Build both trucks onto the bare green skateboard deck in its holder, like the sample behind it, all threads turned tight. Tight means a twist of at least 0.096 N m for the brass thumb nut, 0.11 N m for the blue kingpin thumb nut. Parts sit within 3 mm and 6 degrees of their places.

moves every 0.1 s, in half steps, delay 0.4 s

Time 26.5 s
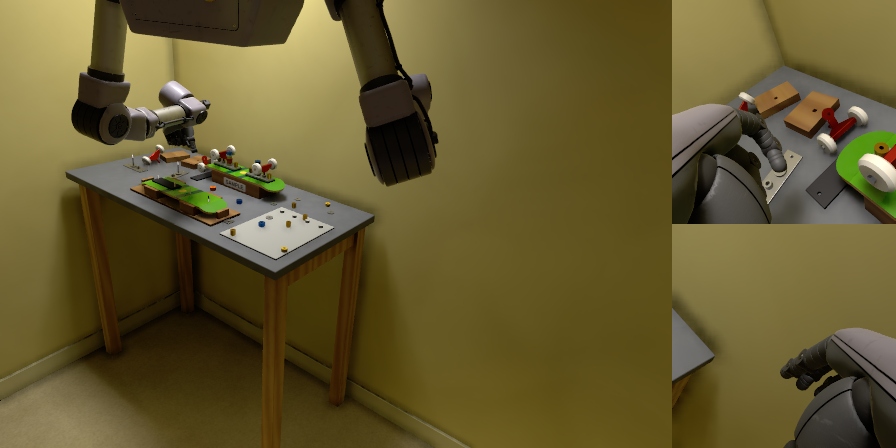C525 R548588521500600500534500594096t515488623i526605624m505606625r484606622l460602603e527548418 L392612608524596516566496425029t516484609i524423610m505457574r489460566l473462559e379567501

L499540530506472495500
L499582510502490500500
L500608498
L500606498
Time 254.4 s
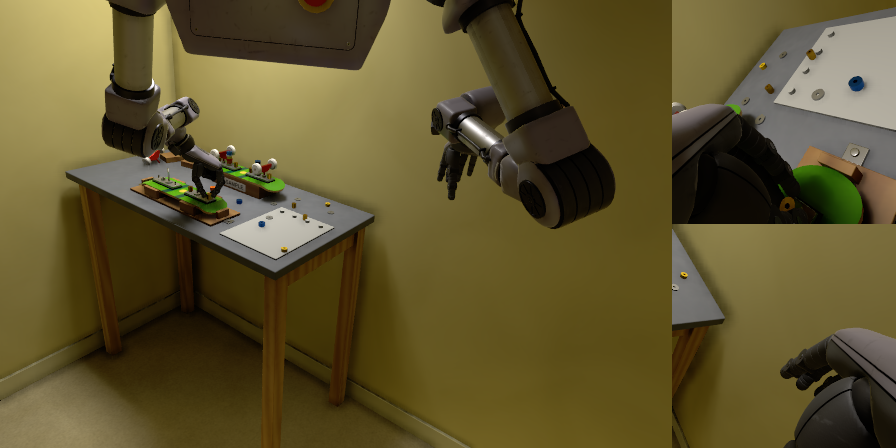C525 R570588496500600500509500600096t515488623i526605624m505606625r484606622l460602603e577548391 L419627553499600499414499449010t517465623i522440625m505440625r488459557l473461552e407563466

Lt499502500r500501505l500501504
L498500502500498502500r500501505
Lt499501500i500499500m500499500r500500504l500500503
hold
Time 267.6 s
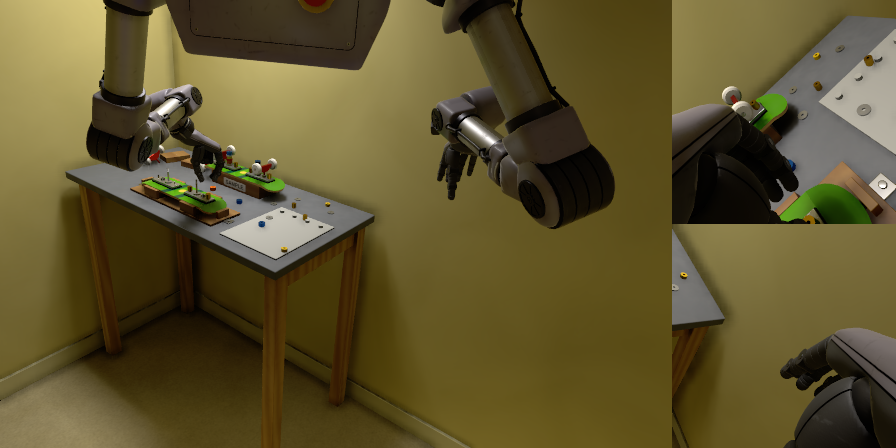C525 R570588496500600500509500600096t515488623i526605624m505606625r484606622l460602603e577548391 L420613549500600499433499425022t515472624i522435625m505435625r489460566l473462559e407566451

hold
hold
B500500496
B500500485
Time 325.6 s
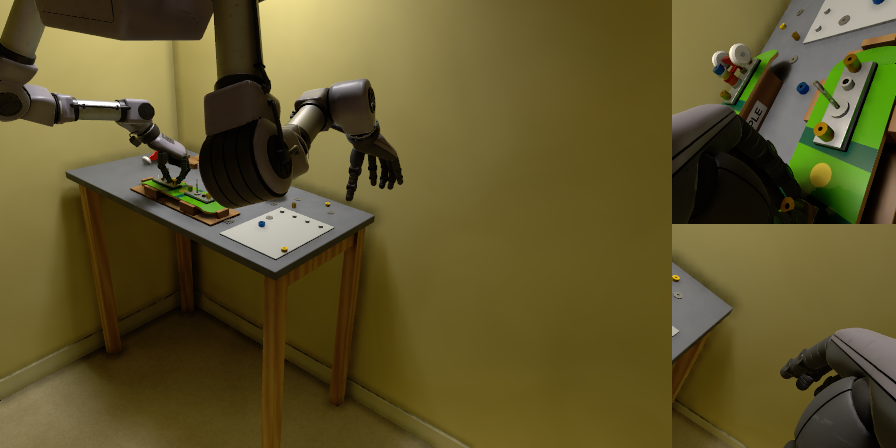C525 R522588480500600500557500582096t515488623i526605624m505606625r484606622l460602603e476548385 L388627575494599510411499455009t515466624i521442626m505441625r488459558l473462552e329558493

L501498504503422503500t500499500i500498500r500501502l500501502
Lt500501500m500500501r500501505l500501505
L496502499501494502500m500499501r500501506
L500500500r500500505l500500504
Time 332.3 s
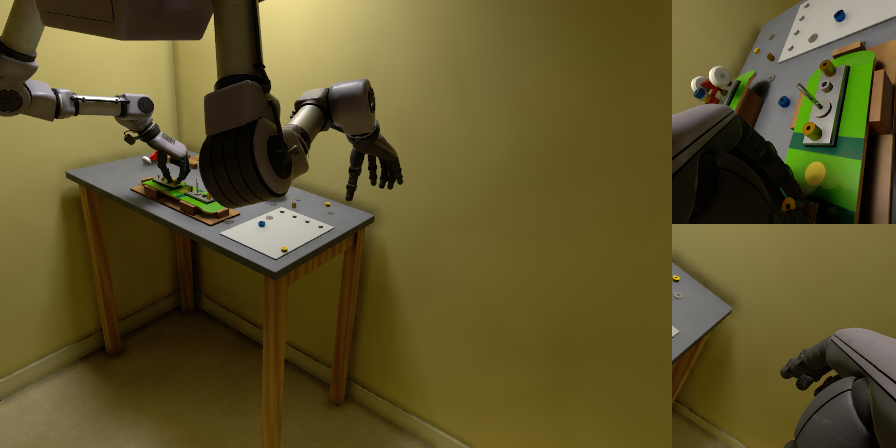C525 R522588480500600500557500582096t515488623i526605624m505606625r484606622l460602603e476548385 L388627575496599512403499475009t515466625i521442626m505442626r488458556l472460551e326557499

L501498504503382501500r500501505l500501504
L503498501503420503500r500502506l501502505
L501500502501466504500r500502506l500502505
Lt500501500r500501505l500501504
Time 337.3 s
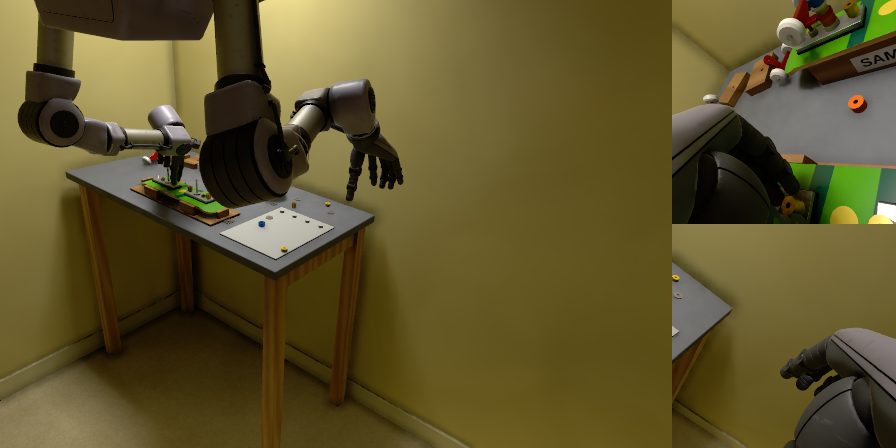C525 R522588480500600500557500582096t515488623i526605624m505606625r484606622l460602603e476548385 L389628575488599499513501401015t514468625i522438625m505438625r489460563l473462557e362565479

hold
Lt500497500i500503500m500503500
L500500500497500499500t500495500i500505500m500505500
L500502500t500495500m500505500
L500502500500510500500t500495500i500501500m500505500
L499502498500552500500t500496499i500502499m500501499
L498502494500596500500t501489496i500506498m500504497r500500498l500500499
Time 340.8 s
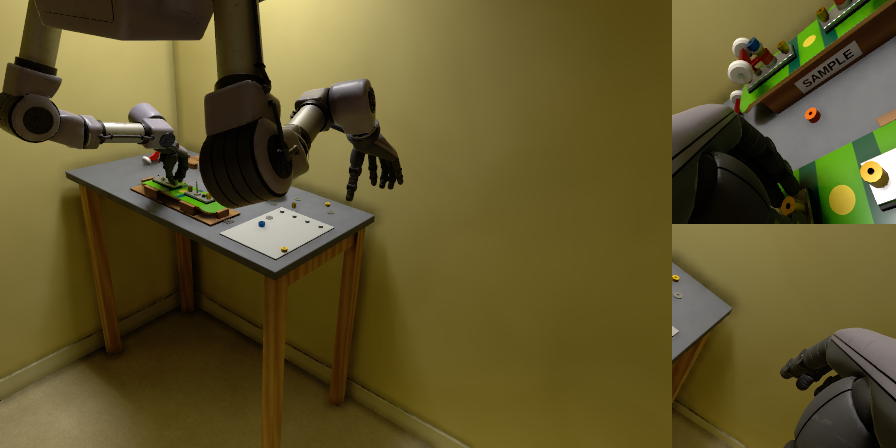C525 R522588480500600500557500582096t515488623i526605624m505606625r484606622l460602603e476548385 L389628575489599504465500406012t515467624i522440625m505441625r489461562l473462557e350563479

Lt501490497i500504498m500505498r500500497l500500497
hold
Li500506498m500505498r500500497l500500498
Lr500500497l500500498
Lr500500497l500500498
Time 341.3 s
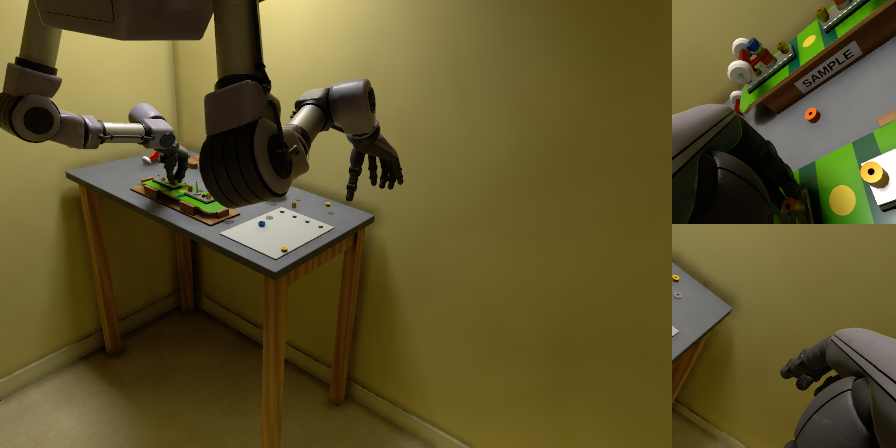C525 R522588480500600500557500582096t515488623i526605624m505606625r484606622l460602603e476548385 L389628575489599504465500406009t515466624i521442626m505443625r489460566l473462559e350563479

Lr500500497l500500498
hold
Lr500499497l500499498
hold
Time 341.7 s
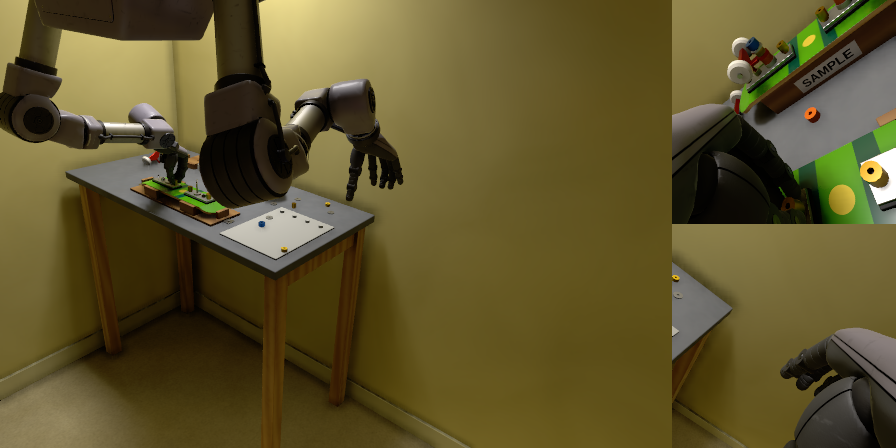C525 R522588480500600500557500582096t515488623i526605624m505606625r484606622l460602603e476548385 L389628575489599504465500406007t515465624i521443625m505443625r489460561l473462556e350563479

hold
Lt501488496m500506497r500498499l500499499
L502500499t501480492i499510496m500510495
Lt502476490i499513495m500512494l500499499
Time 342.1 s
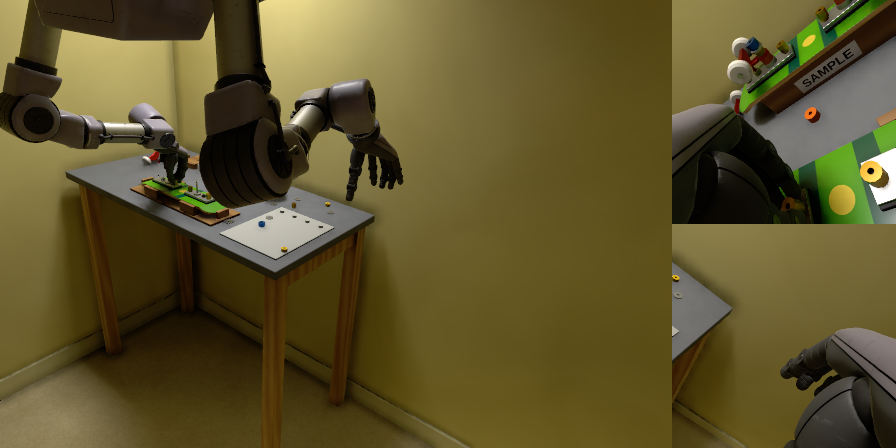C525 R522588480500600500557500582096t515488623i526605624m505606625r484606622l460602603e476548385 L389628575489599504465500406007t515465624i521443625m505443625r488459557l473461553e350563479

Ll500499499
L500500500
hold
L500502500r500500499
Lt502475490i499513495m500513494
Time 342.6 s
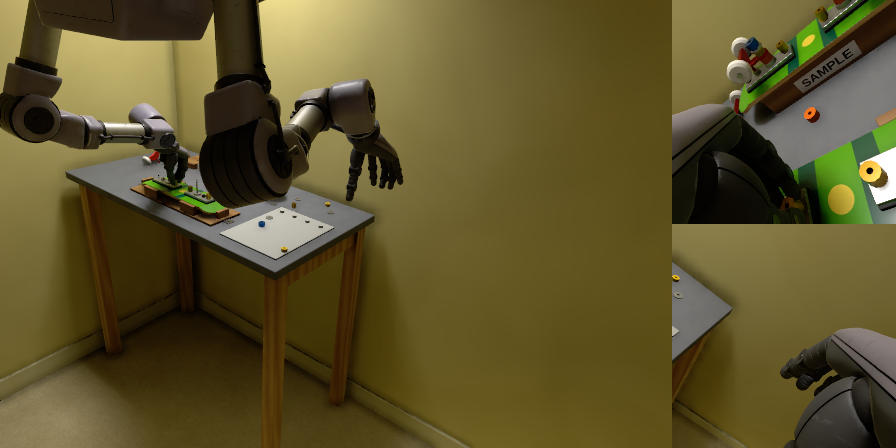C525 R522588480500600500557500582096t515488623i526605624m505606625r484606622l460602603e476548385 L389628575489599504465500406005t515464624i521443625m505444625r488457556l472460551e351563479

Lt503472487i499515494m500514492
L500502500500502500500t503469485i499516493m500515492
L500502500500510500500t504467483i499517492m500516491
L500502500500518500500
L500502500500522500500t503468484
L500502500500524500500
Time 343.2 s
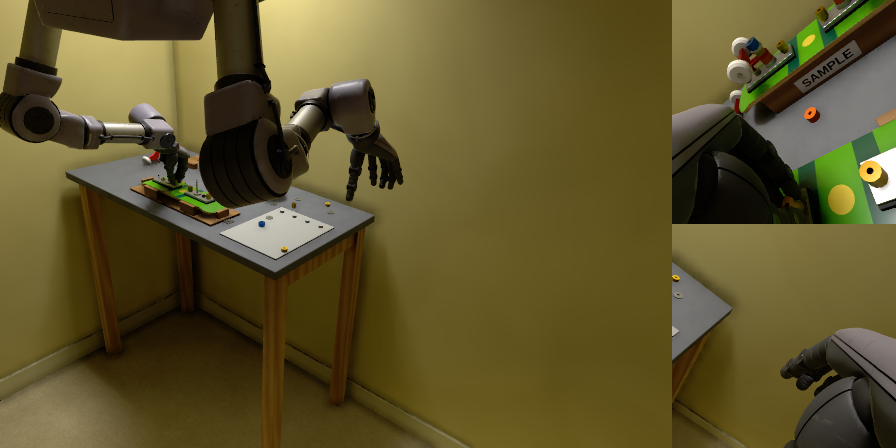C525 R522588480500600500557500582096t515488623i526605624m505606625r484606622l460602603e476548385 L389628575489599504465500406004t515463624i521444625m505445625r488457555l472460551e351563479

L500502500500524500500
L500502500500524500500
L500502500500524500500
L500502500500524500500
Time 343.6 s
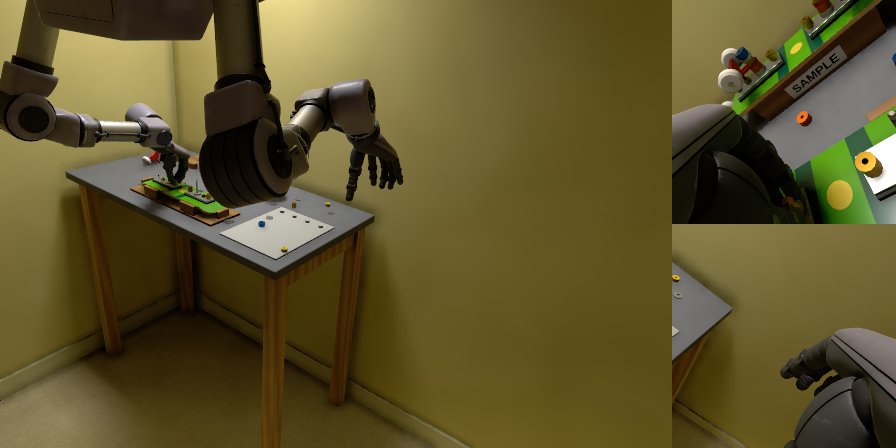C525 R522588480500600500557500582096t515488623i526605624m505606625r484606622l460602603e476548385 L389628575489599506454500411004t515463624i521444625m505445624r488457555l472460551e348563480

L500502500500524500500
L500502500500522500500
L500502500500524500500
L500502500500522500500
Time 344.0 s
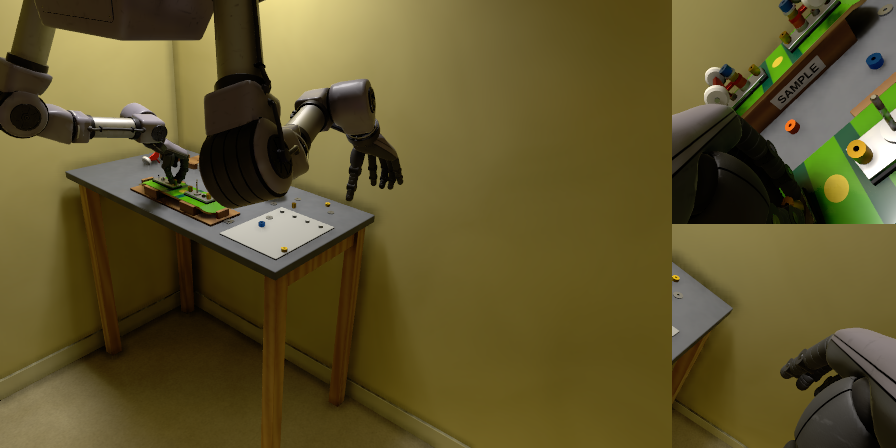C525 R522588480500600500557500582096t515488623i526605624m505606625r484606622l460602603e476548385 L389628575490599508440500420004t515463624i521444625m505445624r488457555l472460551e343562482

L500502500500514500500
hold
hold
L500502500500510500500
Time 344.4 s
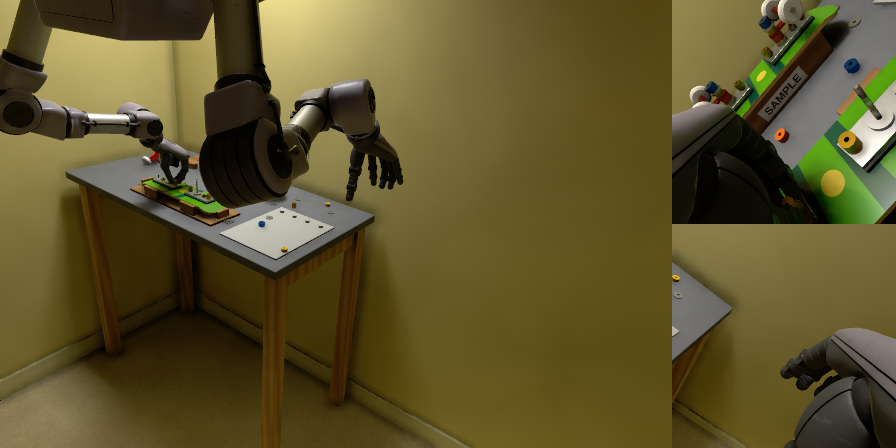C525 R522588480500600500557500582096t515488623i526605624m505606625r484606622l460602603e476548385 L389628575491599509428500430004t515463624i521444625m505445624r488457555l472460551e339561485

L500502500500516500500
L500502500500520500500
L500502500500520500500
L500504500500522500500
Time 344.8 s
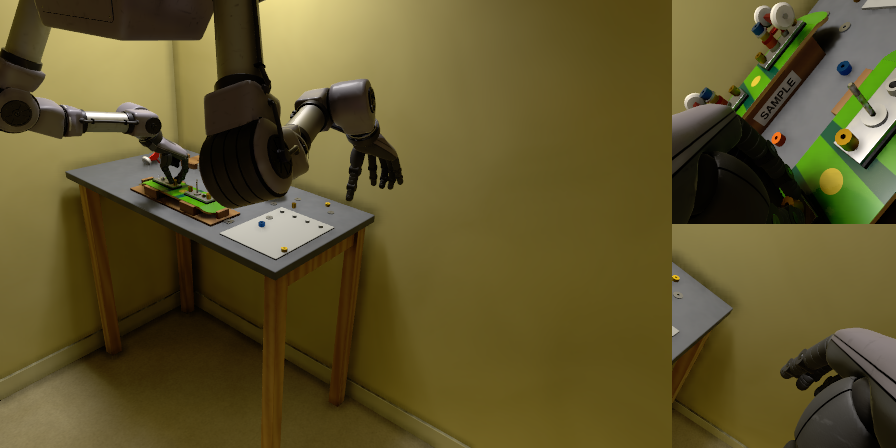C525 R522588480500600500557500582096t515488623i526605624m505606625r484606622l460602603e476548385 L389628575492599510424500435004t515463624i521444625m505445624r488457555l472460551e336560486

L500504500500520500500
L500502500497520499500
L500502500497520499500
L500502500500514500500
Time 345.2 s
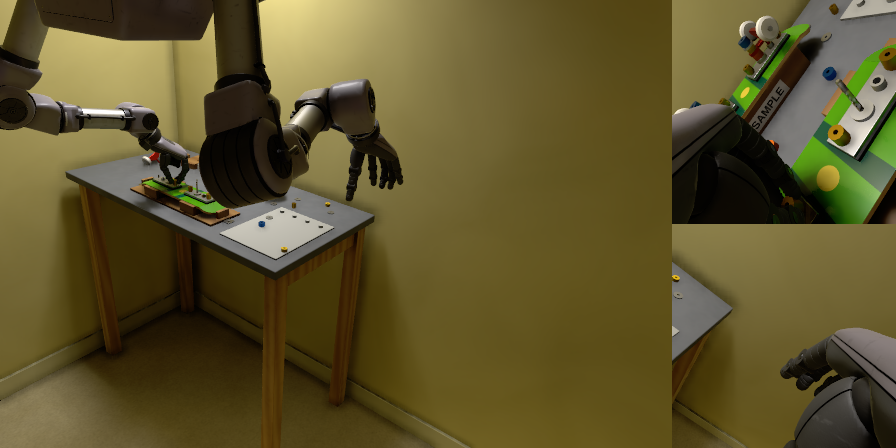C525 R522588480500600500557500582096t515488623i526605624m505606625r484606622l460602603e476548385 L388628575493599511417500444004t515463624i521444625m505445624r488457555l472460551e334559488

hold
hold
hold
L500504500500508500500
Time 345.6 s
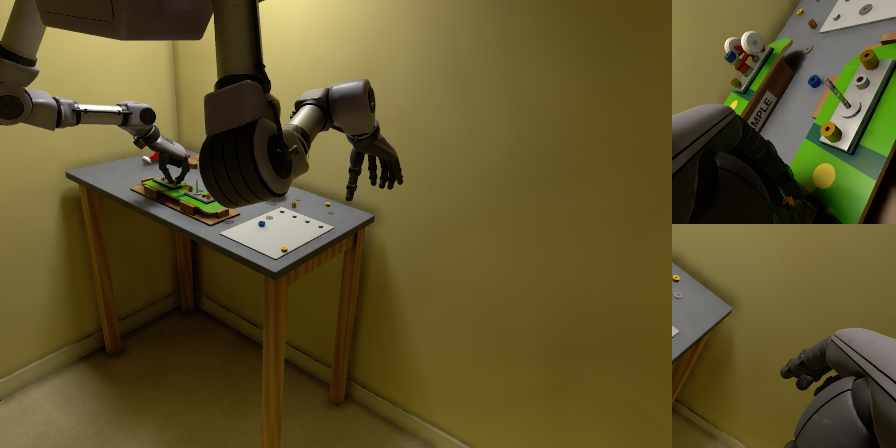C525 R522588480500600500557500582096t515488623i526605624m505606625r484606622l460602603e476548385 L388628575495599511410500456004t515463624i521444625m505445624r488457555l472460551e330558493

L500504500500516500500
L500504500500520500500
L500504500498520501500
L500504500498520501500
L499504498500522500500
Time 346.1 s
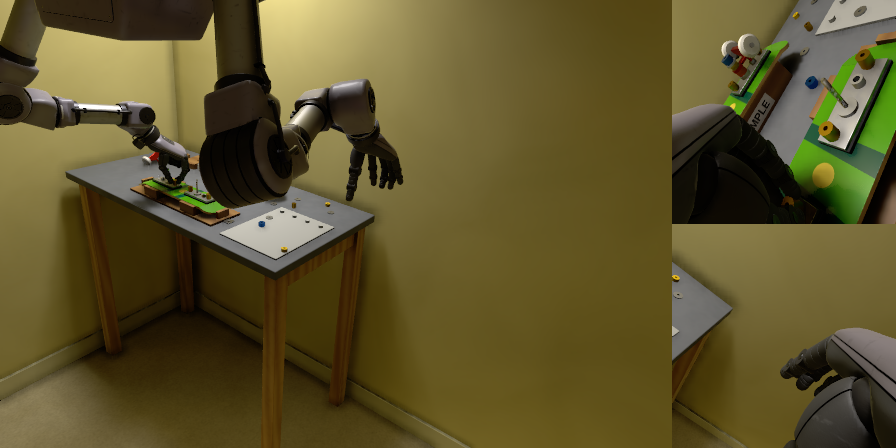C525 R522588480500600500557500582096t515488623i526605624m505606625r484606622l460602603e476548385 L388628575495599512409500458004t515463624i521444625m505445624r488457555l472460551e329558493

L499504498500522500500
L499504498500520500500
hold
hold
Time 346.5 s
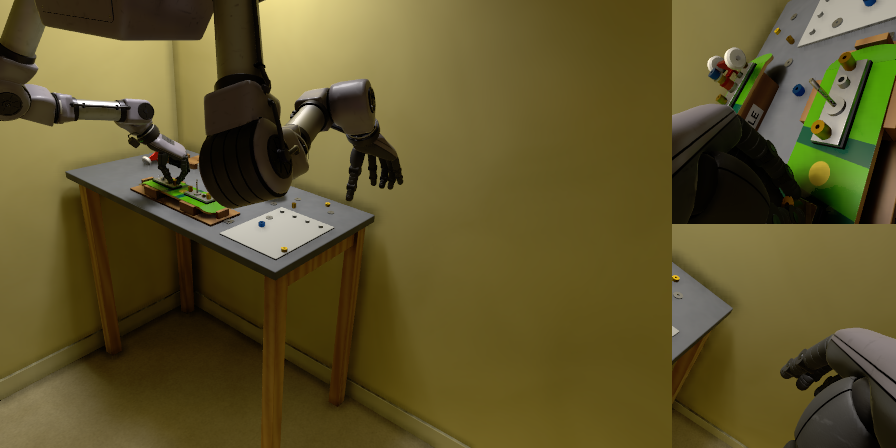C525 R522588480500600500557500582096t515488623i526605624m505606625r484606622l460602603e476548385 L388628575496599512404500471004t516463624i521444625m505445624r488457555l472460551e327557497

L502504499498502501500
hold
hold
L499504498500506500500t501468484m500514492
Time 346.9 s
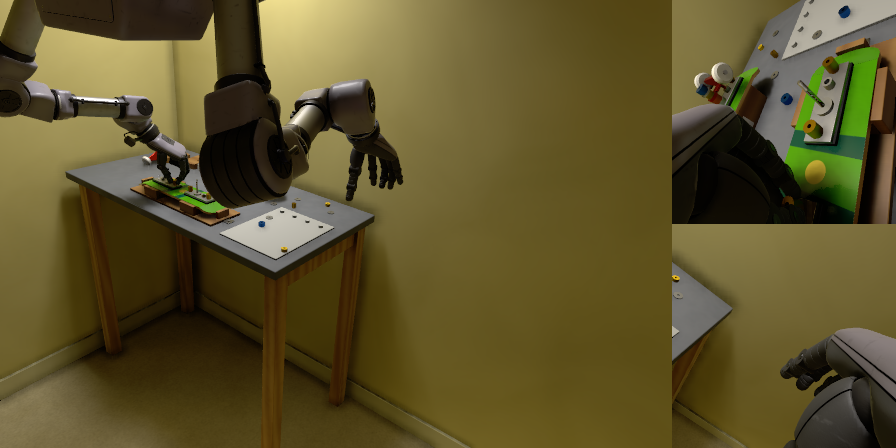C525 R522588480500600500557500582096t515488623i526605624m505606625r484606622l460602603e476548385 L388628575498599513402500482004t516463623i521443625m505445624r488457555l472460551e325556501

L499504498500510500500
L499504498500512500500
L501504497500512500500
L501504497500510500500
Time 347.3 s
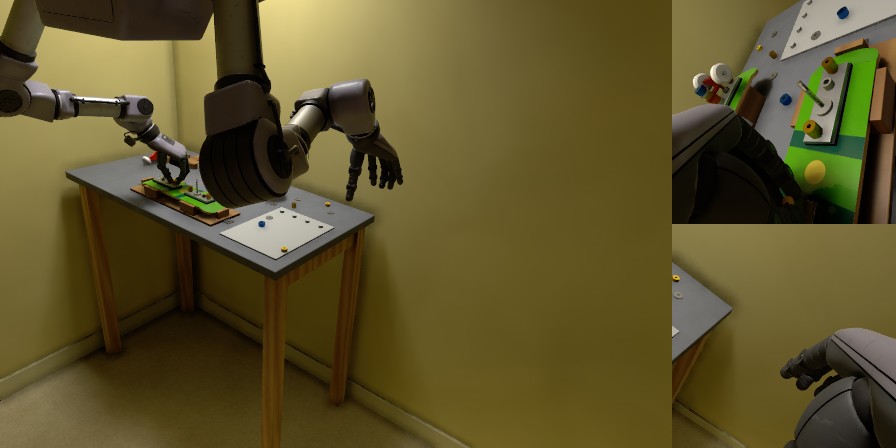C525 R522588480500600500557500582096t515488623i526605624m505606625r484606622l460602603e476548385 L388628575498599513401500483004t516463624i521443625m505445624r488457555l472460551e325556501

hold
hold
L502500499500500500500
hold
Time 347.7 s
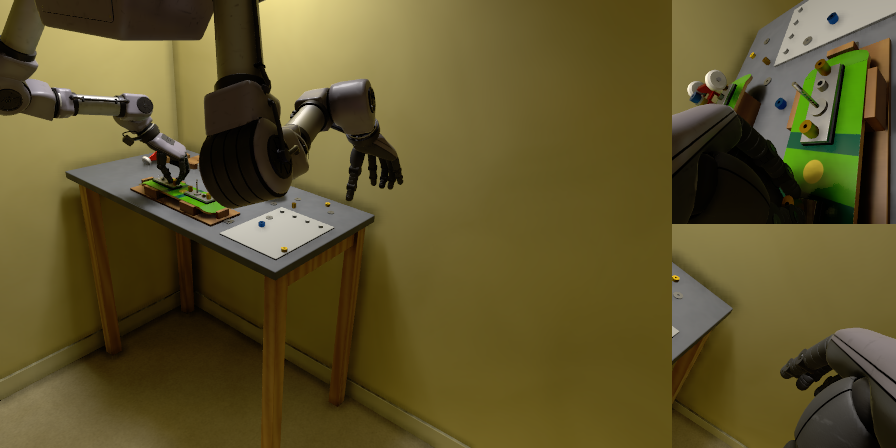C525 R522588480500600500557500582096t515488623i526605624m505606625r484606622l460602603e476548385 L388628575499599513400500491004t516463624i521443625m505445624r488457555l472460551e324555503

hold
Lt500468484
L500500500
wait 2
Lt508470485i498519491m500511493
Lt508471486i498519492m500511494
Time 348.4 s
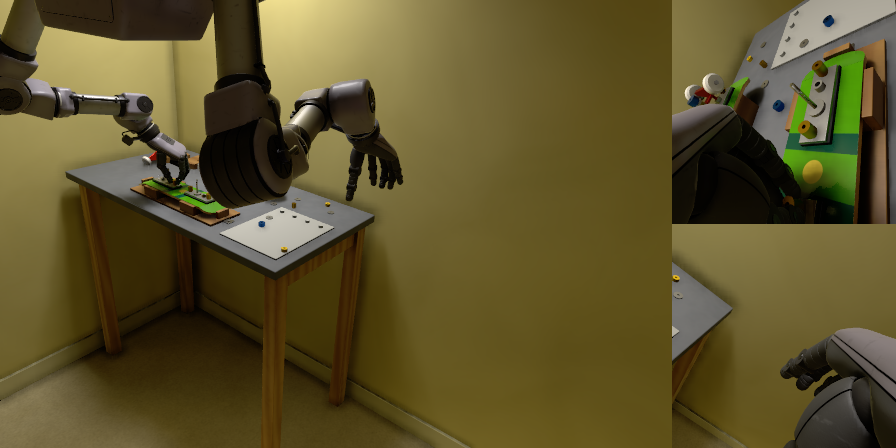C525 R522588480500600500557500582096t515488623i526605624m505606625r484606622l460602603e476548385 L388628575499599513400500492004t514463623i521443625m505445625r488457555l472460551e324555503

L501502497t504485495i499509497m500505498
L501504497498500501500t499500500i500499500m500499500
L503504497498474501500t499500500
L506504498498434501500t499500500m500499500
L505502496500404500500t500500499i500499500m500499500
L506498498502394499500t500501499m500498500
